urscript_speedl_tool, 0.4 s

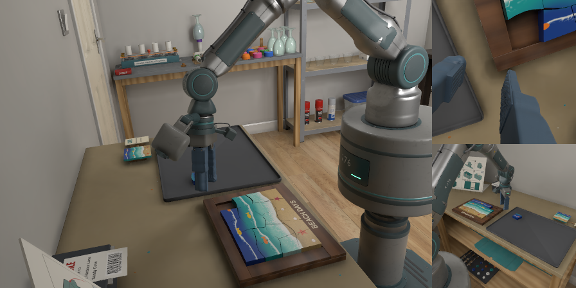R -69 453 787, -6 98 -20, -30 -21 -93, 48. Base. Camera 515, -3 40 92, 100 8 0

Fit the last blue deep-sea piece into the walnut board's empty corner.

speedl(in_tool([-0.158, -0.180, -0.029, 0.02, -0.43, 2.00]), a=5)
rq_move(120)
set_base([0.000, 0.000, 0.000])
